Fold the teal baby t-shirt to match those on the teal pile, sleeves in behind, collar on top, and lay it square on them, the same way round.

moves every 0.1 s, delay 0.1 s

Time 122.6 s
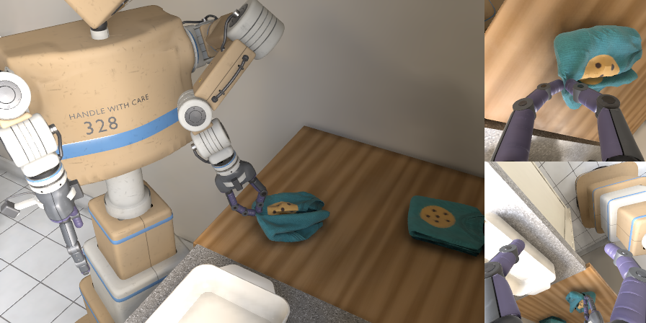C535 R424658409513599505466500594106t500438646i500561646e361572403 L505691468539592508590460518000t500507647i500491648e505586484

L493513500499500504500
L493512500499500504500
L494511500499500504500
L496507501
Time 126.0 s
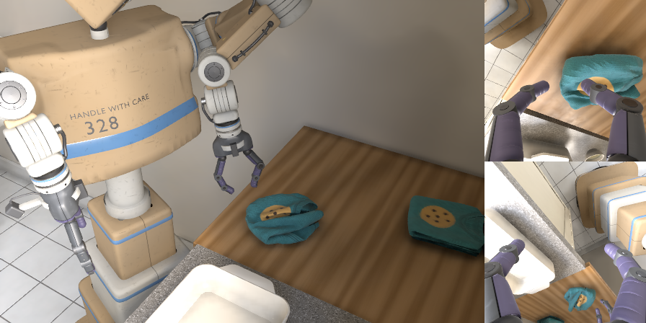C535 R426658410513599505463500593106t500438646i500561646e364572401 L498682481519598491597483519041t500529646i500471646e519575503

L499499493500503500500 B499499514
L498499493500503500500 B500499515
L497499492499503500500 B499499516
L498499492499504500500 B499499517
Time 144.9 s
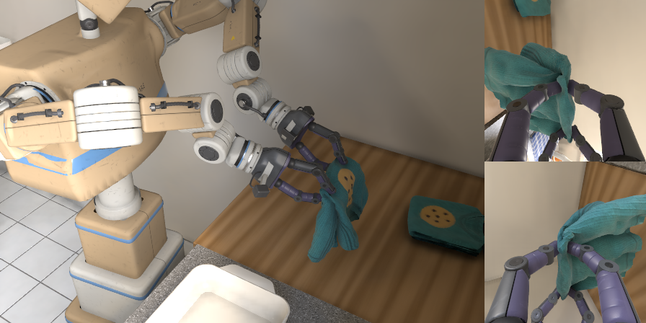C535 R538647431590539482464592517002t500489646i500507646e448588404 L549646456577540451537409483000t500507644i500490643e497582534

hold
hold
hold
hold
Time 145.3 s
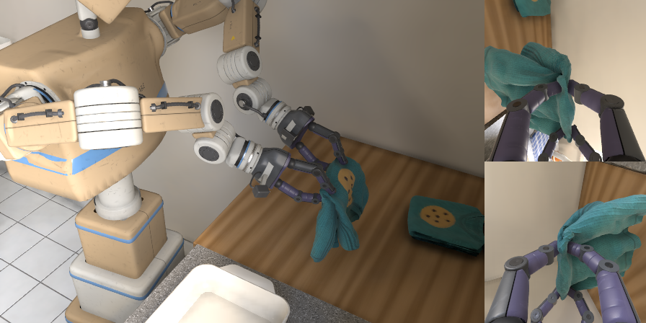C535 R538647431590539482464592517002t500489646i500507646e448588404 L549646456577540451537409483000t500507644i500490643e497582534

hold
hold
hold
hold
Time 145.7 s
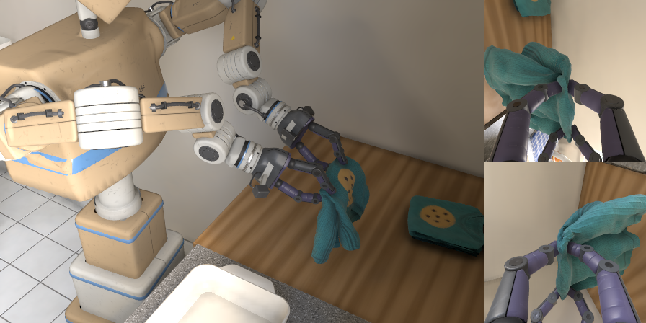C535 R538647431590539482464592517002t500489646i500507646e448588404 L549646456577540451537409483000t500507644i500490643e497582534

hold
hold
hold
hold
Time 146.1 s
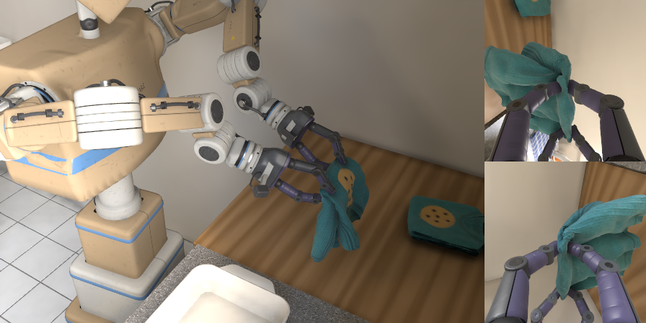C535 R538647431590539482464592517002t500489646i500507646e448588404 L549646456577540451537409483000t500507644i500490643e497582534

hold
hold
hold
hold
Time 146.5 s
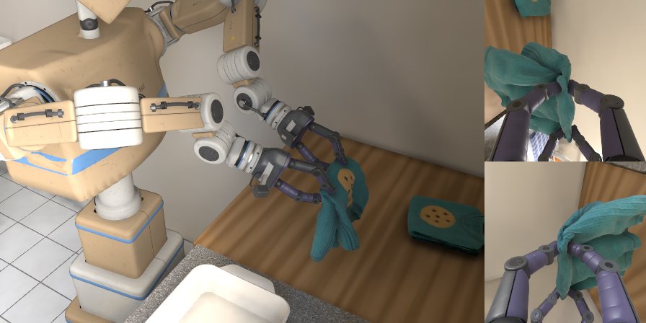C535 R538647431590539482464592517002t500489646i500507646e448588404 L549646456577540451537409483000t500507644i500490643e497582534

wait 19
R499500502500499500500 L499500502
R502508508500498501500 L501509509500499500500
R505518515501498501500 L503519516500498501500
R507523520501497501500 L505523520500497501500
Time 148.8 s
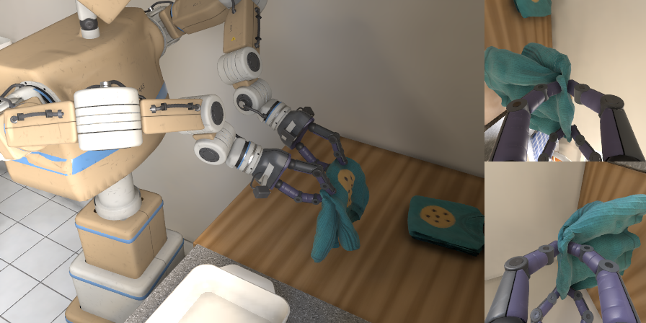C535 R539651434590540484462591517002t500489646i500507646e450591405 L550651459578541452538409483000t500507644i500490643e499584535

R507523519501497501500 L505524521501497501500e515520510
R506524519500497501500 L504524521501497502500e516521511
R505522518500497501500 L502522519501497502500
R497516515501497502500 L495516515
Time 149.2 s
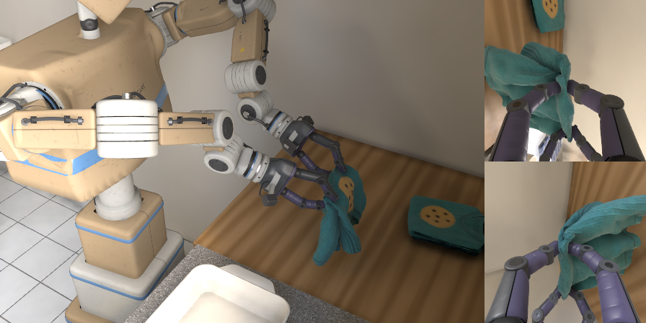C535 R543660441590542488460590516002t500489646i500507646e455597410 L552660466579543456541410484000t500507644i500490643e504591538

R488510510501498502500 L487511511501498501500
R483507508501499502500 L482507509501498502500
R483508508501499502500e501502502 L481507508501499503500
R481508509502499503500 L480508509501499503500
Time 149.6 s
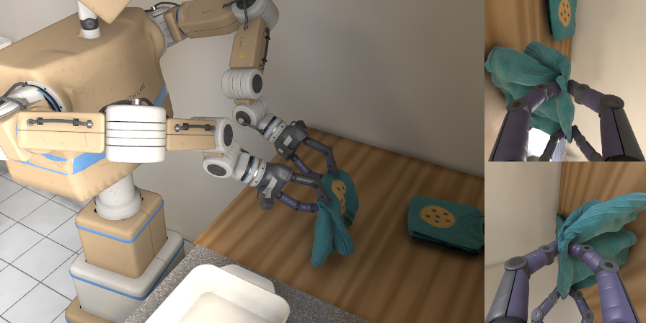C535 R538666445589545491457589516002t500489646i500507646e455599410 L547665471578546458543411484000t500507644i500490643e505593538

R478507509502500504500 L478508510502499504500
R476507509501500505500 L476507509502500504500
R475508509501500505500 L475508508502500504500e497500494
R477511508502501505500 L477511508502500505500e494497491
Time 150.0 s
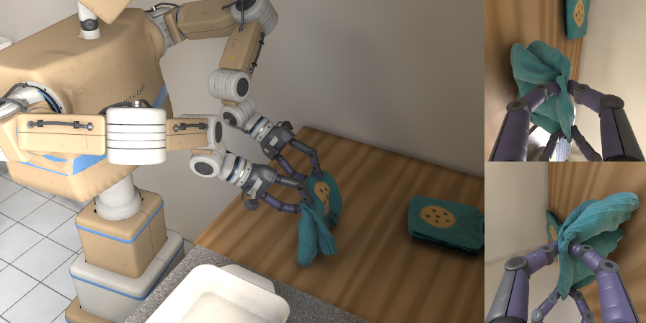C535 R529670449586550493451586517002t500489646i500507646e456600410 L538670475576551459548414482000t500507644i500490644e504594535

R479513508502501506500 L479513508502499506500e496499493
R480515508502500507500 L479515507502499507500e499503496
R480515507502500507500 L480516507503500507500e500505497
R482517506503500507500 L482517507503500507500
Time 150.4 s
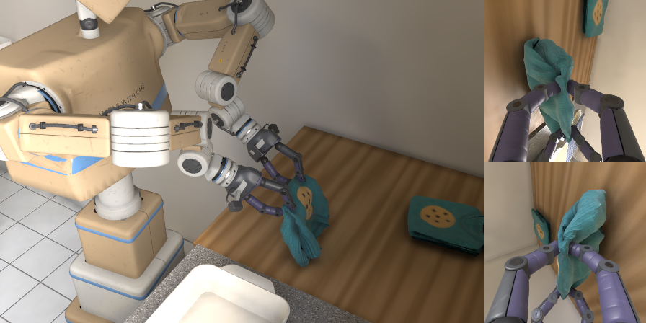C535 R519677452581559495443580520002t500489646i500507646e457602412 L528677478570560461557420480000t500507644i500490644e502595532

R485518506503501508500 L485518506503500508500
R486519505503500508500 L486518505503500508500
R487518505503500508500 L487518505503500508500
R489519504503500508500 L489520504503500508500e508515507
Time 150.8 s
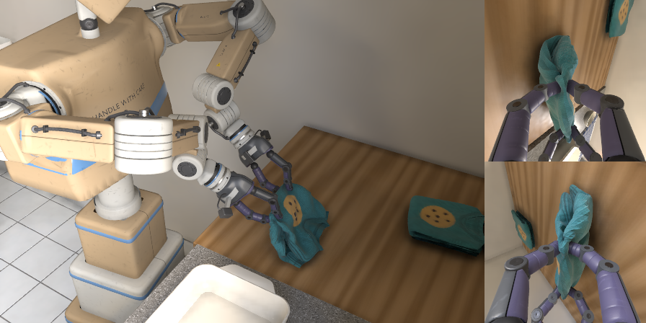C535 R514685454574567497436573523002t500489646i500508646e458606411 L523685480564568464564427477000t500507644i500490644e503598533

R492519504503500508500 L492520503503500508500e510517511
R493521503502500508500 L493520503503500508500e508516508
R494519502502500507500 L493519503502500507500e506512508
R495511501502500504500 L496511502501500505500
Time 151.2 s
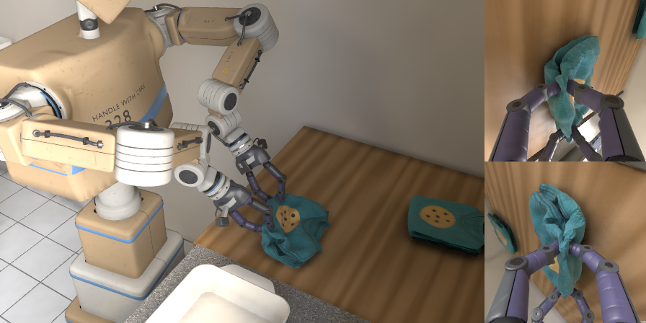C535 R511695456565576500427563526002t500489646i500508646e458611411 L520695481555577467573437474000t500507644i500490644e506605535

R497503501 L498503501
hold
hold
hold
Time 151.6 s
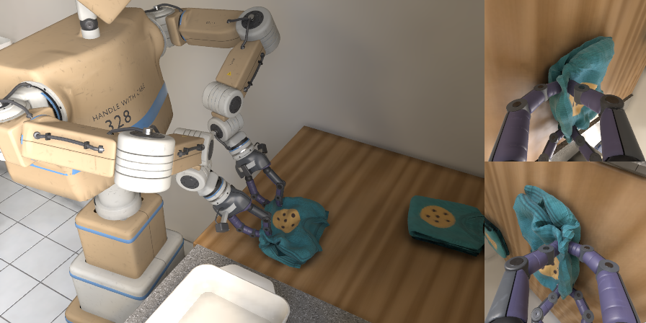C535 R510696456564577501426562527002t500489646i500508646e457612410 L519696482553578468574439473000t500507644i500490644e507605536

R492498503502500505500 L492499504502501504500
R485498506503500510500 L484499506504500509500
R481499507504500512500 L481498507504500512500
R481499508504500512500 L481498507504500512500
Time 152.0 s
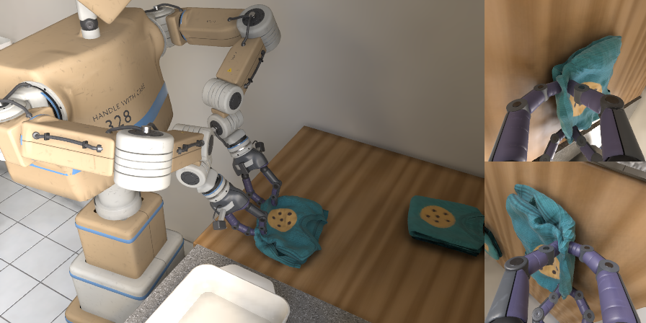C535 R505697458555583504420552529002t500489646i500508646e457610409 L514697484544585471580448471000t500507644i500490644e508604538

R483499507504500512500 L483499507504500512500
R484498507504501512500 L483499507504500511500
R489499504 L489499504503500507500
R495499502501500503500 L495499502
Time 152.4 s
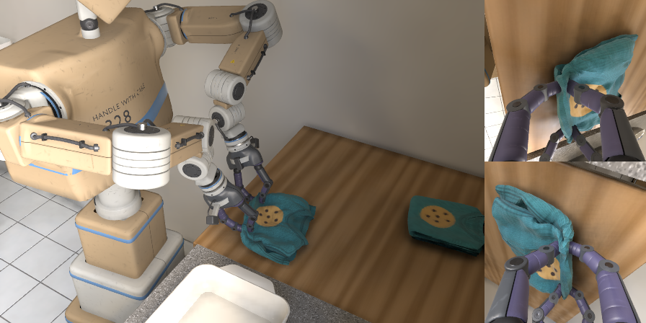C535 R499697460542590508413538532002t500490645i500508646e457609409 L508697486531592476587462468000t500507644i500490644e509603541

L498499501500500501500
hold
hold
hold
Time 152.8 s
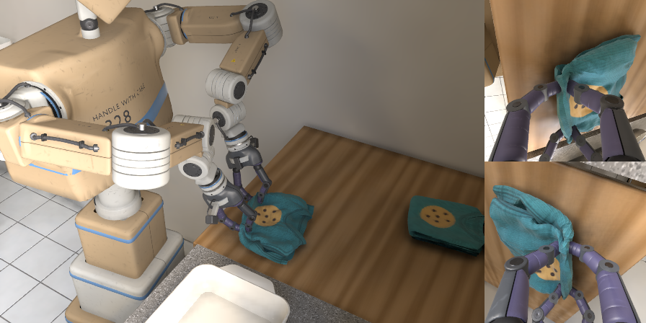C535 R499697460542591508413537532002t500490645i500508646e457609409 L508697486531592476587463469000t500507644i500490644e509603541

R498498501t500529482i500459469 L498498501t500475484i500536476
R496497501t500512492i500480487 L497497501501500501500t500493494i500517491
R496496501501500501500t500490500i500509499e499495499 L496496501t500514501i500492501
R496496501501500502500t500482501i500520501 L495496502500500501500t500522502i500482503
R496497502t500480501i500524501 L495497502500500502500t500522502i500477503
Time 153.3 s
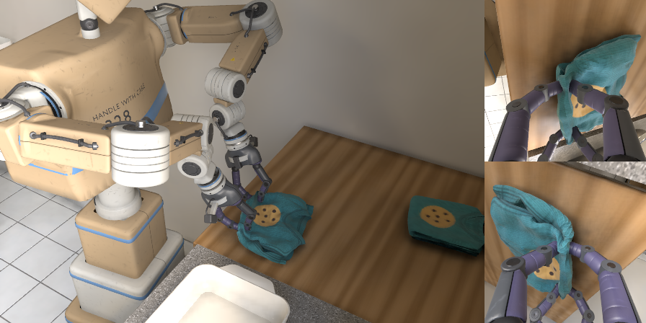C535 R498696461540591509412536532016t500481645i500514645e456607409 L506696487529593476588464468017t500518645i500485645e509602541

R496496502501500502500t500488501i500517501 L497496502501500502500t500513501i500485502
R497489500501500503500t500497500i500506500 L499489502501500503500t500503500i500495500
R497482497501500505500 L500481503502500505500
R498478496502500505500i500499500 L501478504502500506500t500498500i500501500
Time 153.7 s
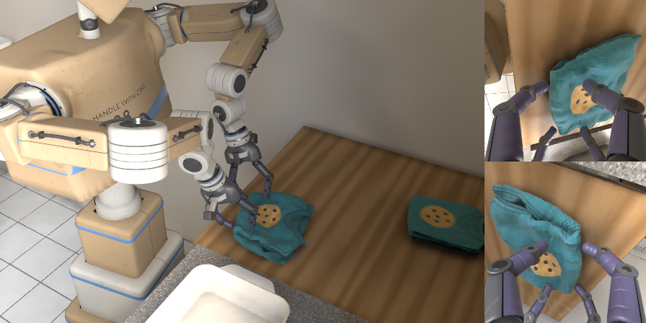C535 R496692460536593510411531532043t500470646i500530646e455604408 L506692487525594478589469468043t500530646i500471646e509599544

R500479496502500506500t500501500i500499500 L503479504502500505500
R508481493502500506500 L511482501502500505500
R517485489502500506500 L520485498502500506500e500492508
R522487487502500505500 L524487496502500506500
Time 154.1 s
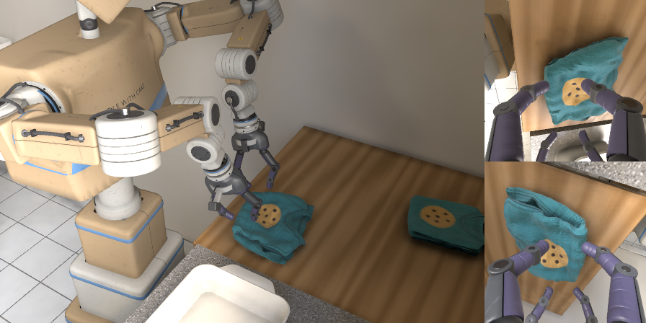C535 R500685457528595513408522533041t500471646i500529646e453600405 L511685488517597481592478467041t500529646i500472646e510594549

R523489487502501505500 L526488495502499505500
R529494487502505505500 L532494494501495505500
R536500486502510504500 L539501492501490504500
R539504485502513504500 L543505491501487504500
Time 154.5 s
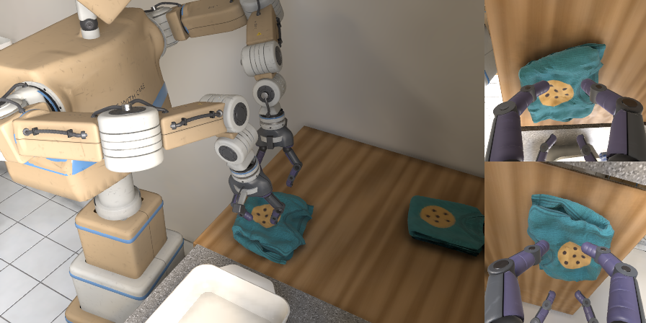C535 R513683451522596515410514540041t500471646i500529646e456600410 L525683485510598484595486473041t500529646i500472646e509595547

R537505485501513503500 L540504492501488503500
R523502491500508501500 L524501495500492501500
L508499499500497500500
hold
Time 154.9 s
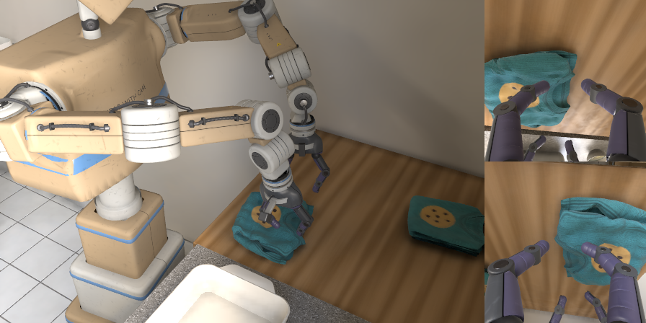C535 R523684447520597514415510551041t500471646i500529646e459603418 L536684482508599486598490484041t500529646i500472646e507599540

hold
L498499500
hold
R499499499
R498499499 L498500501
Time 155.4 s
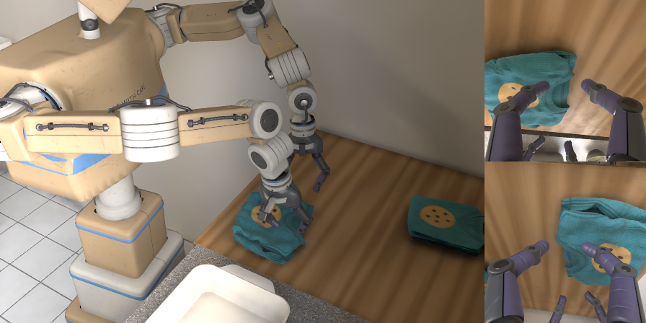C535 R523684447520597514415511551041t500471646i500529646e459603418 L536684482508599486598490484041t500529646i500472646e507599540

hold
hold
hold
R499506500501499501500 L499506500500500501500
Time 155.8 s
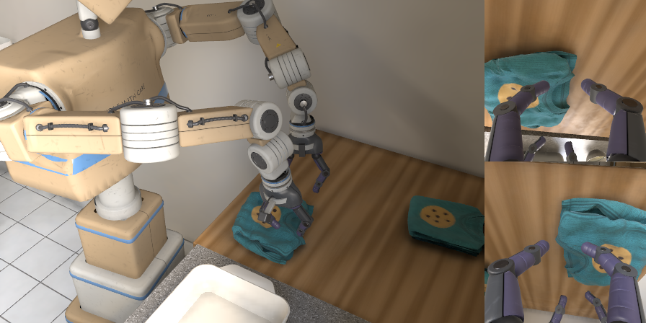C535 R523684447520597514415511551041t500471646i500529646e459603418 L536685482508599486598490484041t500529646i500472646e507599540

R499514499502498503500 L499513500500500503500
R500517499502498503500 L499516499501500503500
R500516499501498503500 L498516499501500503500
R499512500 L498513500500500502500
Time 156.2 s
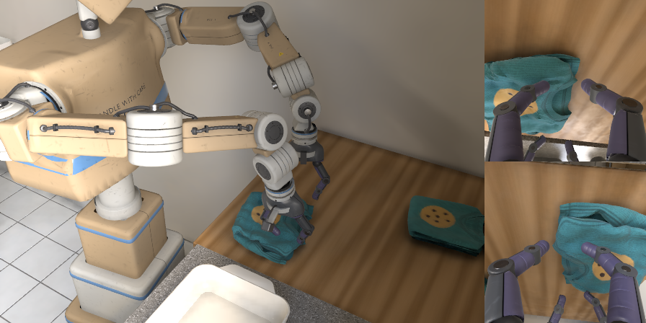C535 R524691446516597516413506549041t500471646i500529646e461608421 L536691482504599487599494484041t500529646i500472646e507604537

R498509501501499501500 L498510501
R497508500 L499508502
R497508500 L498508501500500501500
R498508500 L498508501
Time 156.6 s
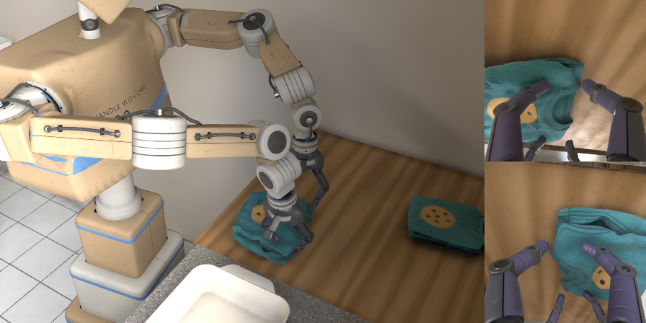C535 R524696446514597518412504548041t500471646i500529646e461611422 L536696482502599487599496484041t500529646i500472646e507607536

R498508500 L498508501
L499504501
R498501500500500501500
hold
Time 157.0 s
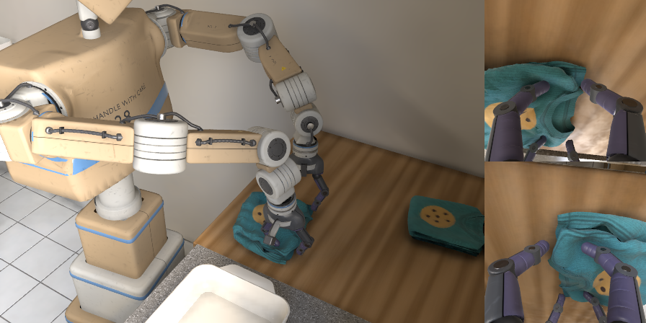C535 R524698446514597518412504548041t500471646i500529646e462612423 L536698482502599487599496484041t500529646i500472646e507609535

hold
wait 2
R497498501
R496498501 L498498502
hold
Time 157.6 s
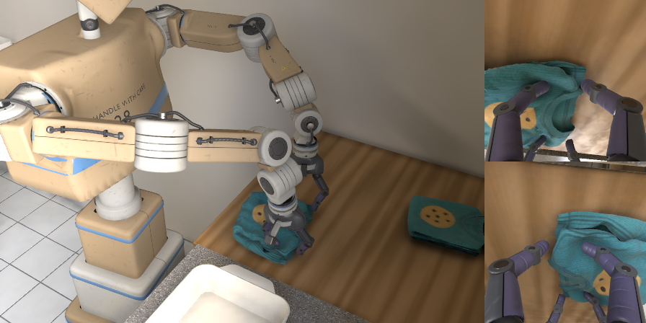C535 R524698446513598518412503548041t500471646i500529646e462612423 L536698482502599487599496484041t500529646i500472646e507609536

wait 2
R498498500t500505500i500495500 Lt500496500i500504500
hold
Rt500505500i500495500 Lt500496500i500505500
R498499500t500505500i500495500 Lt500496500i500505500
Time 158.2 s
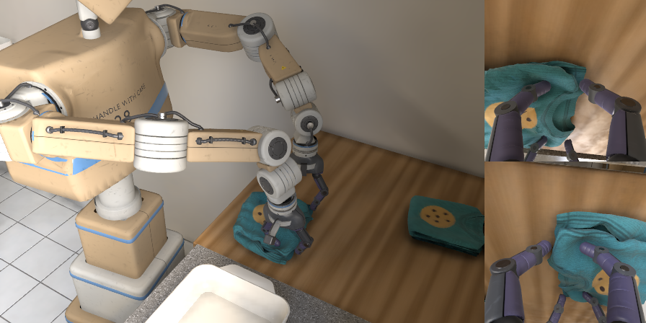C535 R524698446513598518412503548033t500475646i500525646e462612423 L536698482502599487599496484034t500525646i500474646e507609536

Rt500505500i500495500 Lt500496500
Rt500505500i500495500 Lt500496500i500505500
Rt500505500i500495500 Lt500496500i500505500
Rt500505500i500495500 Lt500496500
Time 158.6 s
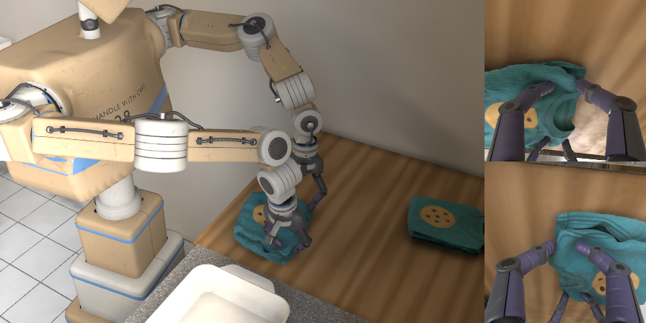C535 R524698446514598518412503548022t500481646i500520647e462612423 L536698482502599487599496484025t500521646i500479646e507609536

Rt500505500i500495500 Lt500496500i500505500
Rt500505500i500495500 Lt500496500i500505500
Rt500505500i500495500 Lt500496500i500505500
Rt500505500i500495500 Lt500496500i500505500
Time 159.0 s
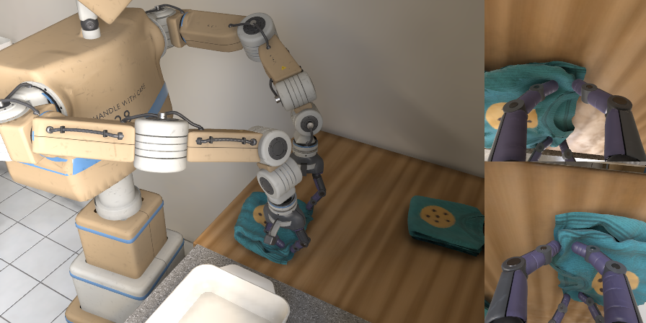C535 R524698446513598518412503548010t500488646i500515647e462612423 L536698482502599487599496484014t500516646i500485647e507609536

Rt500505500i500495500 Lt500496500i500505500
Rt500505500i500495500 Lt500496500i500505500
Rt500505500i500495500 Lt500496500i500505500
Rt500505500i500494500 Lt500496500i500505500
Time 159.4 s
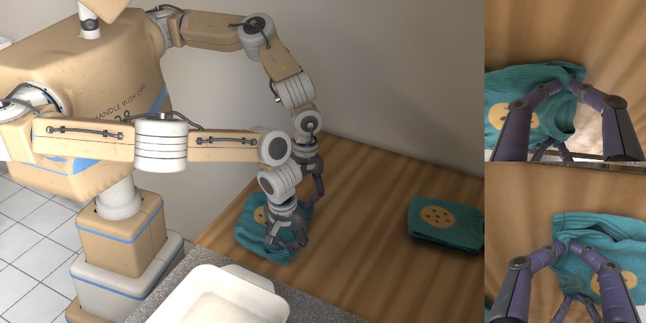C535 R524698446514598518412503548001t500493646i500510647e462612423 L536698482502599487599496484004t500511646i500490647e507609536

Rt500506499i500493499 Lt500496500i500505500
Ri500494498 Lt500496500i500505500
Rt500518490i500474486 Lt500495500i500506500
Rt500530481i500458471 Lt500495500i500506499
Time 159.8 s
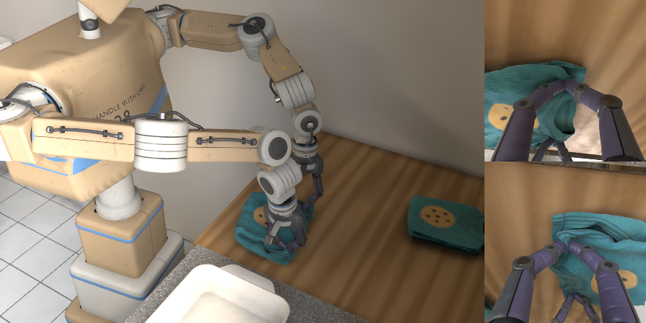C535 R524698446513598518412503548000t500494648i500510648e462612423 L536698482502599487599496484000t500507647i500494648e507609536

Rt500536473i500451459 Lt500494500
Rt500536474 Lt500489494i500518491
Rt500535474i500451460 Lt500476486i500536477
Lt500466475i500548459
Lt500466475i500549457
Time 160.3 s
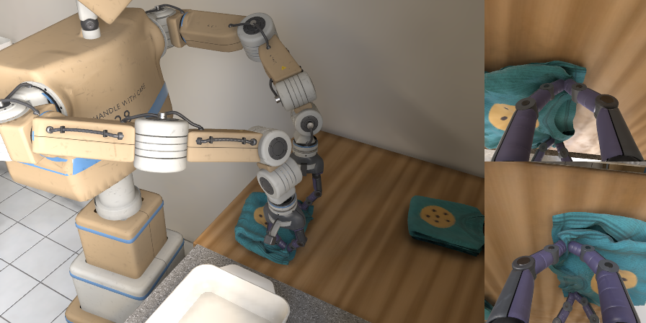C535 R524698446514598518412503548000t500495647i500510648e462612423 L536698482502599487599496484000t500504646i500495648e507609536

hold
L499498500i500549458
R498499500
L499499501
R499498500 L499499501t500468477
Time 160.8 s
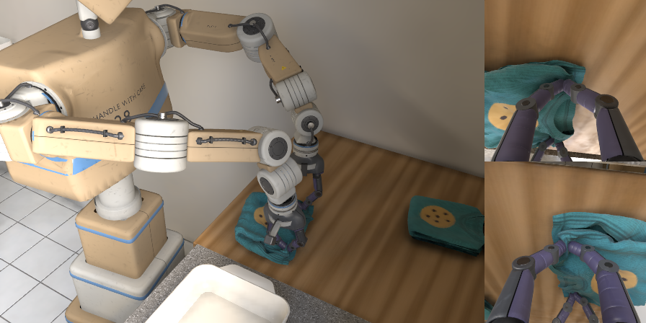C535 R524698446514598518412503548000t500495647i500510648e462613423 L536698482502599487599496484000t500503646i500494648e507609535

hold
hold
R498499499 L499499501
hold
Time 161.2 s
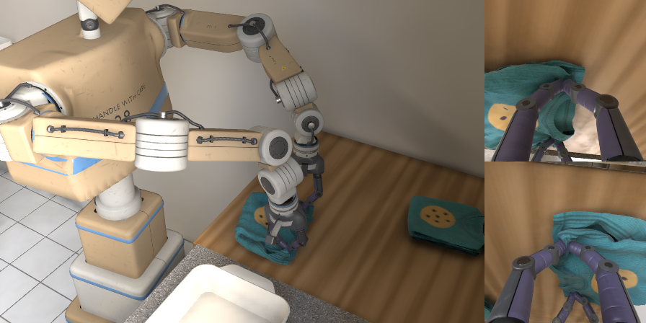C535 R524698446514598518412503548000t500495647i500510648e462613424 L537698482502599487599496484000t500503646i500494648e507609535

R498499500
L499498501
R498499500
hold
hold
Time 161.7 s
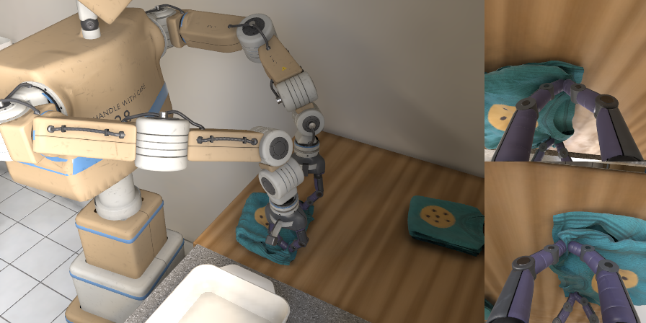C535 R525698446513598518412503548000t500495647i500510648e462613425 L537698482502599487599496484000t500503646i500495648e507609535

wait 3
R496490501500499499500 L496490502500502500500
R494481501500497498500 L494481502500504499500
R492476502499496498500 L493477502500505498500
R492477502499496499500 L494477503500505498500
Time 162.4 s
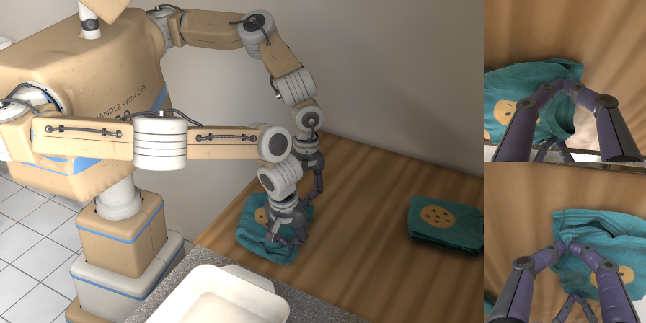C535 R524693446515597518411505546000t500495647i500510648e461608420 L536693482503599487598495480000t500503646i500495648e507604537

R493478502499496499500 L494478503500506499500
R494479502500496499500 L494479503500506499500t500501500i500501498
R495486501 L496487502
Li500502498
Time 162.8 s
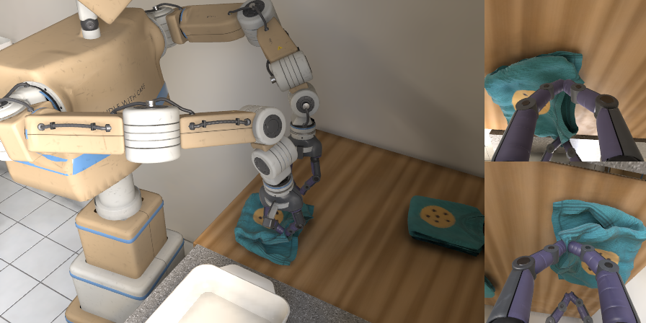C535 R522685447516597518409507540000t500495647i500510648e459603418 L534685483504599486596492473000t500505646i500493648e507599540

L498498501t500479488i500533480
Lt500477486i500535477
Lt500486492i500523487
Lt500493496i500514493
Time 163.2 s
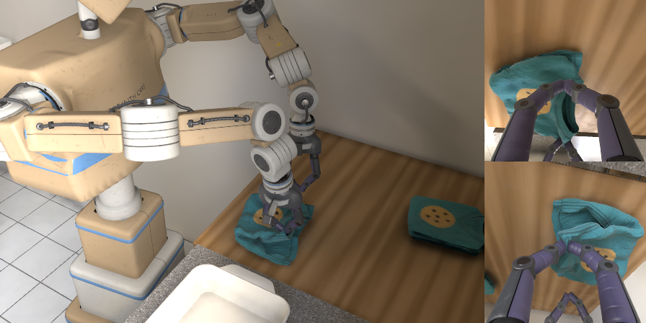C535 R522684447515597518409507540000t500495647i500510648e459603418 L534684483504599486596493473000t500505646i500494647e507599540

Lt500498499i500506497
Lt500499499i500505498
L499500500t500499499i500504498
L499502499500498501500t500505500i500497499
L500505499500495501500t500516500i500485500
L500506499500494501500t500522500i500478500
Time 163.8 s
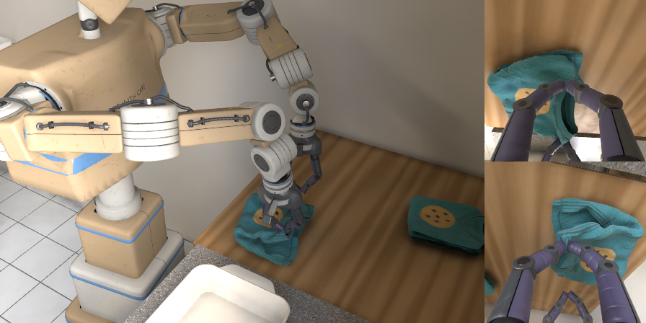C535 R522684447515597518409507540000t500495647i500510648e459603418 L534686482503599487597494476005t500512646i500490647e507600539

L500506499500495501500
L500506499500495501500t500508500i500489500
L501506498500495501500i500496500
L500505498500495501500
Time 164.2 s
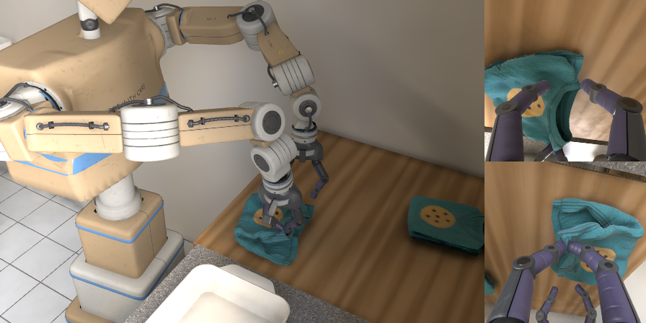C535 R522684447515597518409507540000t500495647i500510648e459603418 L535689481502599487599496483040t500529646i500472647e507603536

L500506499500495501500t500499500i500501500
L499507500
L499508501
L498509501500500501500t500499500
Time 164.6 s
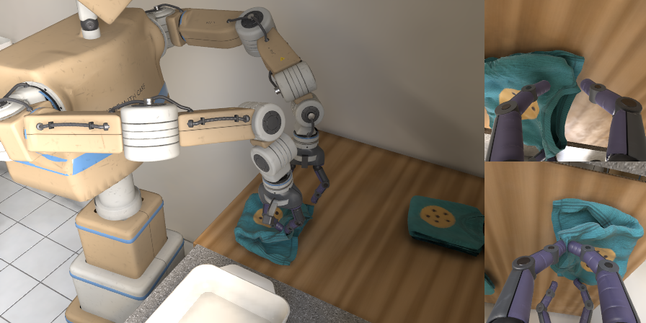C535 R522684447515597518409507540000t500495647i500510648e459603418 L536692481502599487599497488039t500528646i500473647e506606535

L498509501
L499508501500500501500
L499508501
L498507501500500501500
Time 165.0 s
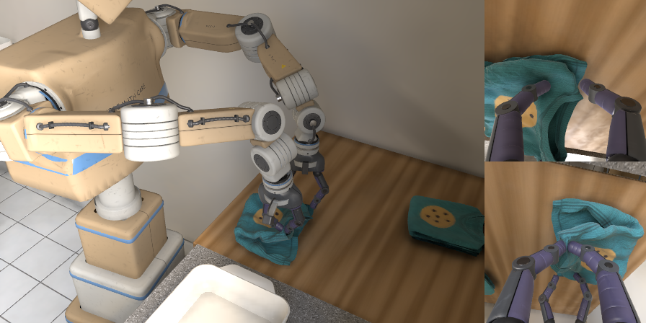C535 R522684447515597518409507540000t500495647i500510648e459603418 L536697481500599487599499488038t500527646i500473647e506609533

L498506501
L498503501
Li500501499
hold
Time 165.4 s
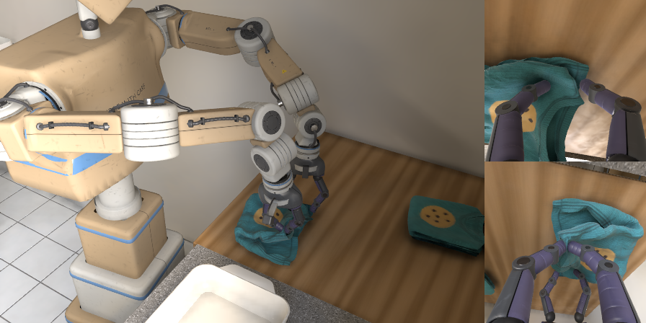C535 R522684447515597518409507540000t500495647i500510648e459603418 L536699481499599487599499488037t500527646i500474646e506611533

hold
Lt500497500i500503500
Lt500495500i500504500
hold
Lt500495500i500504500
Lt500495500i500504500
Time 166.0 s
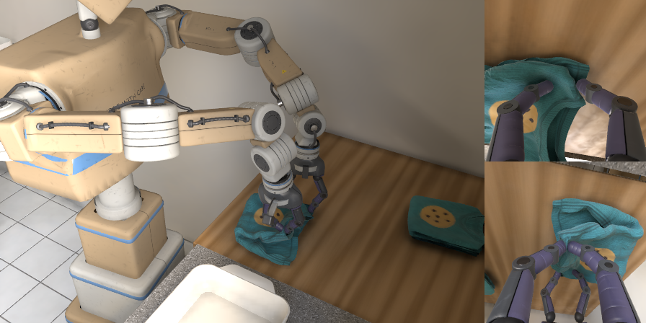C535 R522684447515597518409507540000t500495647i500510648e459603418 L536699481499599487599499488028t500522646i500477646e506611533

Lt500495500i500504500
L498499502t500495500i500504500
Lt500495500i500504500
Lt500495500i500504500
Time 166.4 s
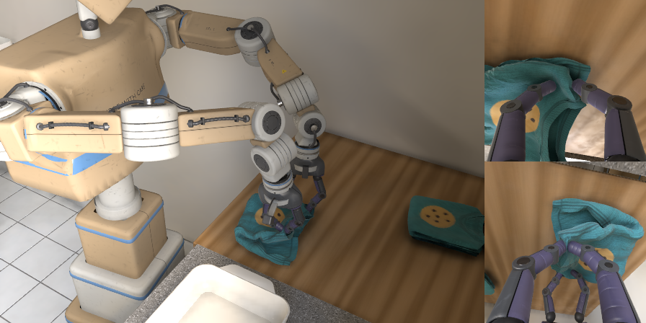C535 R522684447515597518409507540000t500495647i500510648e459603418 L536699481499599487599499488016t500515646i500482646e506611533

L498499501t500495500i500504500
Lt500495500i500504500
Lt500495500i500504500
Lt500495500i500499500
